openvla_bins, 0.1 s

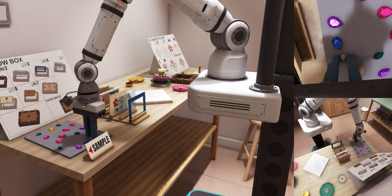R -197 124 957, 1 95 31, -84 -16 51, 16. Base. Camera 1200, 0 -95 -31

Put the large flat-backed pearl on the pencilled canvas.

128 130 129 128 128 128 37 128 128 128
